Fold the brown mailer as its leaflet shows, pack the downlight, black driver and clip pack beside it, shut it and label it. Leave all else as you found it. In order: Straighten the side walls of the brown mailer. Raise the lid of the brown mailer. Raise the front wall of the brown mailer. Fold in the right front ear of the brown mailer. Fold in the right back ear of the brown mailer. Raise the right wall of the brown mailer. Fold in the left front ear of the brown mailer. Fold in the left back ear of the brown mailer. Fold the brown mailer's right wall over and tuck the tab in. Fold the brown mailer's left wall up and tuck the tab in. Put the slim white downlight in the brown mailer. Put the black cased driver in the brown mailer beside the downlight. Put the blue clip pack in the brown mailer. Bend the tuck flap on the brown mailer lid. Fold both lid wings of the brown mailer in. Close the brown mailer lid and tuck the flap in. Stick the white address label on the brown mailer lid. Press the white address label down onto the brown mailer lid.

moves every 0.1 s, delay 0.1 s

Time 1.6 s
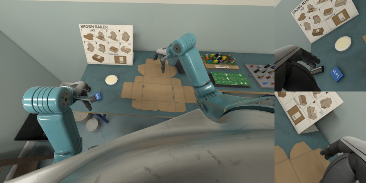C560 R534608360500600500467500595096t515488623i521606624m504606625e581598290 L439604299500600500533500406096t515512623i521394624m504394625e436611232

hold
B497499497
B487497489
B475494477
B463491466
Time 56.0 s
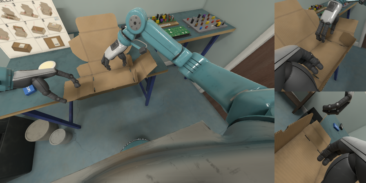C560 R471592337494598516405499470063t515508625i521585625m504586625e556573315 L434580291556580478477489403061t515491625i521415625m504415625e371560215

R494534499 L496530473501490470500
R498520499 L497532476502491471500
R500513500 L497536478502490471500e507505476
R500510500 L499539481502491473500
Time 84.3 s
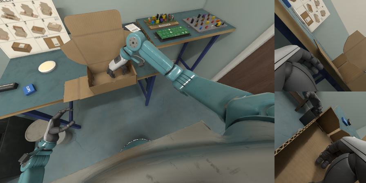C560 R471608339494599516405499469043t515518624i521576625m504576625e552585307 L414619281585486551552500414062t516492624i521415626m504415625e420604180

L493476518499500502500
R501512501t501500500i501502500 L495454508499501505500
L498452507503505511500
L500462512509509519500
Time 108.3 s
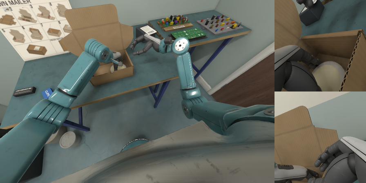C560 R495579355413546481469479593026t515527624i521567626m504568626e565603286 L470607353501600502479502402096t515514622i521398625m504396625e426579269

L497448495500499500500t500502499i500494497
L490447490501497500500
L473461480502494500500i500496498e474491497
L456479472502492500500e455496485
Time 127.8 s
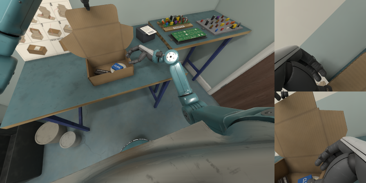C560 R488591353413545480468477592031t516524624i521570626m504570625e565606281 L450536367487593535532538413020t515471624i521436625m504436625e420536281

Rt487494500 L500519502t500497500i500505500m500505500
L500514502t500496500i500505500m500505500
Rt487494499 Li500505500m500505500
Lt500496500i500506500m500505500
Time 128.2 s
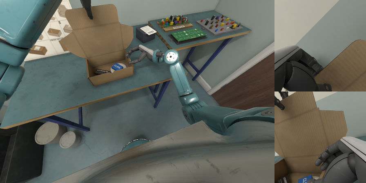C560 R488591353413544480468477592032t516524625i521570626m504570625e565606281 L450544367487593535531538413010t516467624i521442626m504442625e419541281

Rm499497500 Lt500496500i500506500m500506500
Rt487493499 L500501502t499496500
Rt486493499 Lt499499500m500501499
Lt501491497i500507497m500502498
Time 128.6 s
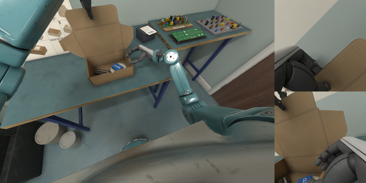C560 R488591353413545480468477592032t516524624i521570626m504570625e565606281 L450544367487593535531538413001t515464625i521447626m504448626e418541281

Lt502479491i499514493m501506496
L500502502501500500500t504470486i498519490m501509495
Rt485493499 L501502500505500501500t503472487
L501503499510500503500m500510495
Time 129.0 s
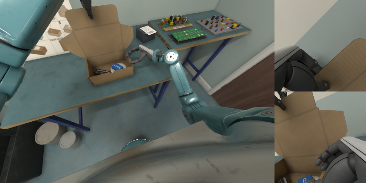C560 R488591353413545480468477592032t516524624i521570626m504570625e565606281 L450544367487593536532538413000t516462624i522449625m504448625e418542280

Rm499498500 L501505498516500506500
L502509496523500509500e483522490
L502515494530499512500e481530486
L502520493535499513500e484536485
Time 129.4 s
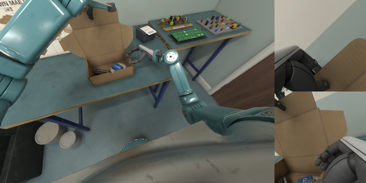C560 R488591353413545480468477592032t516524624i521570626m504570625e565606281 L450545366481584551529554421000t515461624i521449625m502449625e413548278

Rt484493499 L502526493535500513500e489538485
L502529495532500512500e495535486
Rt484492499 L501529497527500511500t503476488i498520490m503511494e501529489
L501526499520500508500e504521493
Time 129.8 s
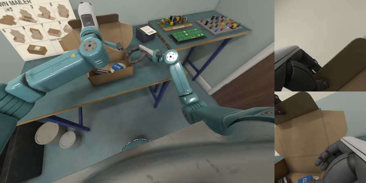C560 R488591353413545480468477592031t516524624i521570626m504570625e565606281 L451549363468540586515592463000t515460623i522448625m502447625e409562272

L500518502510500504500
Rm500498500
Rt484492499
hold
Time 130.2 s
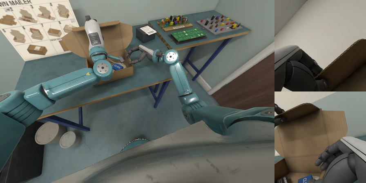C560 R488591353413545480468478592032t516524624i521570626m504570625e565606281 L451554362466520592507598482000t515460623i520448625m505448625e410567271

Rt483491499 L500509503500500501500t503480492i500517493m500509496
Rm499498500 L500516501504500502500t502485495i500514495m500507497
L501523500507500503500t502488496i501511496m500506497
Rt483491498 L500525501506500503500t502490496i502510496m500505497
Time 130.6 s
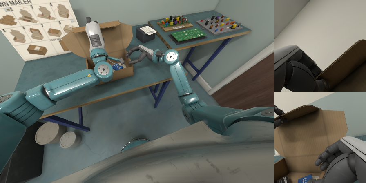C560 R488591353413545480468478592031t516524625i521570626m504570625e565606281 L452556362466516593506599485000t515461623i518448625m505448625e410568270

L500523504504500502500t501490496i500509496
L500521505t501492497i499509496m500506497
Rt482491498 L499518505t500494498i499510496m500507497
Lt500495499
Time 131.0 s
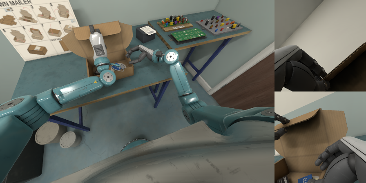C560 R488591353413545480468478592031t516524624i521570626m504570625e565606281 L452561361466507594503600494002t516461623i521445627m505444627e413572269

Rt482490499 L501507502495500499500
L503499496491500497500i500512496
L504490491486500495500t501494498e489492499
Rt482490498 L505483489481500493500e489487501
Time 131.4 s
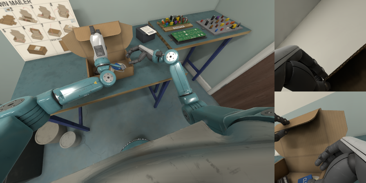C560 R488591353413545480468478592032t516524624i521570626m504570625e565606281 L452562360466511593504599490005t516463624i521443627m504442627e412572269

L504479491477500492500m500509496e492484504
Rm498498500 L503478495476500492500e497482507
L502483498480500493500e500484508
L501491500489500496500t501493498i499506498m500504498
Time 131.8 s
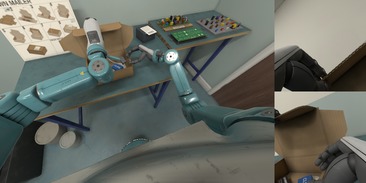C560 R488591353413545480468478592032t516523624i521570626m504570625e565606281 L454554356469541586514591462000t516463624i522448626m504448625e408566270

L501498501496500499500m500503499
Rm499499500
hold
hold
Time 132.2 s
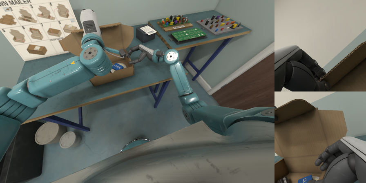C560 R488590353413545480468478592032t515523624i521570626m504570625e565606281 L454551355470550581517587453000t516463624i521449626m504448625e408563271

hold
R501514500t483491499m500499500 Lt501495499i500504499m500502499
R501512500 L501501500t500499500i500501500m500501500
R502506500 L503498495t500501500i500499500m500499500
R503498501t484491499m499500500 L504494489t500501500i500498500m500499500
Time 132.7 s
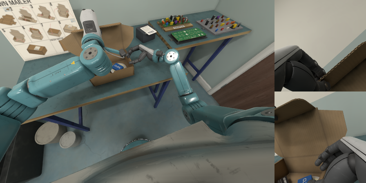C560 R488590353413545480468478592032t515523624i521570626m504570625e565606281 L454551354470550581517587453001t516464624i521448626m504448626e408563271

R506487504499500498500 L503490481500500498500t500502500i500497500m500498500
R511478508499502498500m500501500 L496489475499501494500t500503500i500497500m500497500
R515477514497505498500t495498499 L476495476495504484500t500506500i500492500m500491500e474503480
R517481519495507496500t510506501 L454502478491506474500t500511500i500485500m500488499e457506465
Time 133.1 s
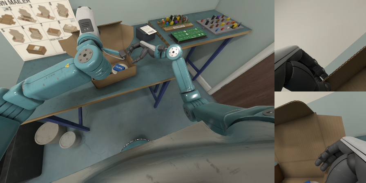C560 R491585354414547480468481593040t501515624i521570626m503570625e567603284 L455547346473551581520586453005t516466624i521446626m504446626e407564270

R519485522494508495500t514508501 L443506480489507469500t500510500m500487500e451507453
R520486523494509496500t513507501 L442508481489507469500t500506500e452504445
R520486523494509496500t507504500 L443508482489507469500t500501500e455498440
R519487523494509495500 L443510482489508469500e460494437
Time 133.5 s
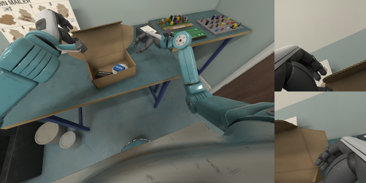C560 R498579362415550485476489597035t511520625i521570626m504570625e569598291 L438549339501566575543568440027t516476625i521432626m504434625e388566251

R515486525495508496500 L445513489489508469500e469491441
R509485527496506497500 L449517499489507469500
R501486528497504498500 L458524518490507471500
R494488528 L468531535492506475500
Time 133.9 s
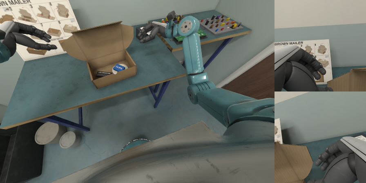C560 R505572374416554491488498599033t515523625i521570626m504570625e570591300 L413555333544567560560528425029t516476625i521431626m504431626e374563228

R491490524 L478531539493505480500
R493491518 L486525532495503485500
R496495509 L493514518497502492500
R498499503
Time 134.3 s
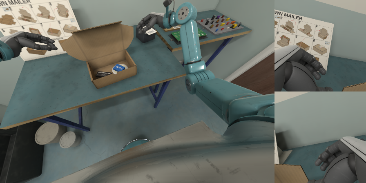C560 R502567384417554491490500599033t515523625i521570626m504570625e565584308 L403566346567555550558502419029t516475625i521431626m504431626e377566234

L501501501
R500500500
hold
hold
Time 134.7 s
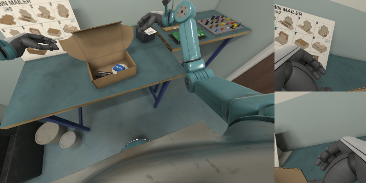C560 R502567385417554492490500600033t515523625i521570626m504570625e565583308 L403567348569554548558500418029t516475625i521431626m504431626e378566236

L501500499
R501500500
L500500499
hold
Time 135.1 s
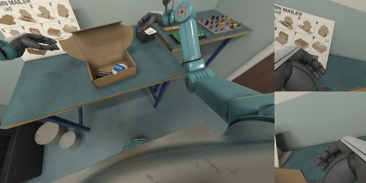C560 R502567385416554492490500600033t515523625i521570626m504570625e565583308 L403567348568555548558500418029t516475625i521431626m504431626e378566235

hold
R492501499500495500500t500504500i500497500m501497500 L515501489500495500500t500496500i500505500m500503500
R484501497500491500500t500506500i500494500m501495500 L529501480500491500500t500494500i500507500m500506500
R478500493m500495500 L531500488500493500500i500507500
R478500491500498500500t500505500i500494500m500495500 L525499503t499495500i500507500m500506500
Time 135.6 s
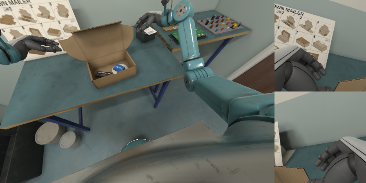C560 R499567384417554486484500599027t515526625i521568626m504568625e563582309 L409567343565555553563500422024t516473625i521434626m504434626e378567232

R482501493t500505500i500494500m500495500 L519500509t499496500i500507500m500506500
R487500495t500505500i500494500m500495500 L513500507500500500500t500495500i500507500m500506500
R493500497t500505500i500494500m500495500 L507500504t500495500i500508499m500506500
Rt500505500i500494500m500495500 Lt500495500i500507499m500506500
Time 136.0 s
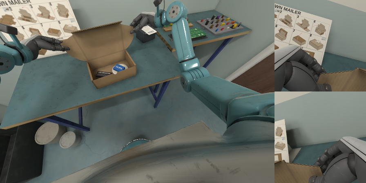C560 R491567381417554485482500598015t515532625i521560626m504562625e560582309 L417567345564555554565500424010t515467625i521443626m504441626e380570236

Rt500505500i500494500m500495500 Lt500495499m500506499
Rt500505500i500493500m500495500 Lt500495500m500506500
Rt500505500m500495500 Lt500495499i499504499m500503499
Rt500506500m500499500 Lt502484494i499510496m501505497
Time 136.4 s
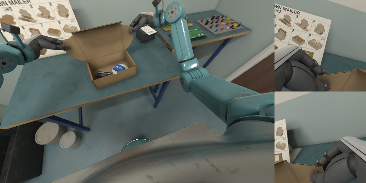C560 R491567381417554485482500598003t515537625i521554626m504556626e559583309 L418567346564555554565500424001t515463625i522448626m504446626e381570237

Rt501507498i499494498m500498499 Lt503473488i498517492m501509494
R500500499500501499500t502518492i499487494m500494496 L500501499500499500500t504471486i498518491m501510494
R501502495500507499500t503527486i498480490m501490494 L502502495500493500500t504471486i497519490m501511494
R503503489500514500500t504529486i498480490m501490495 L506503490499486500500e504508499
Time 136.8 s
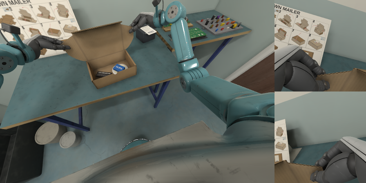C560 R491567381418555485482500598000t515539625i521552626m504555626e559583309 L418567346564554555565500424000t515461624i521450625m504447625e381570237

R504504481500524500500t504529486m501490495 L512505485499475500500e512515507
R504505475500532500500 L517505482500467500500
R501505472499533500500 L522505482500467500500
R497505472499529500500m499488494e487518480 L524506484500472500500i497518491m499514493
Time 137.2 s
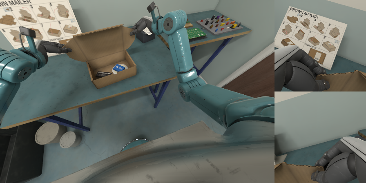C560 R493568375417555513514499599000t514540624i521551625m505555625e559592301 L421568341542555572586500449000t515460624i522450625m506445626e386576240

R494505474499521500500e495509489 L525505488500479500500
R492505478500514500500e499504495 L523505492500486500500
R493504487500507500500e500502499 L514504496499493499500
Li499520490m502510495
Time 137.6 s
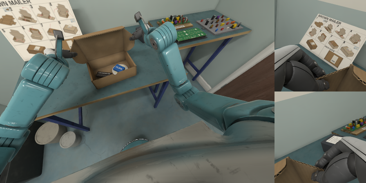C560 R492569366426554539546499589000t514540624i520551625m503554625e556597295 L428569335517554583598501480000t515461624i520449625m503447625e398582250

Ri498479490m502492495 L503503501499500500500
hold
hold
hold
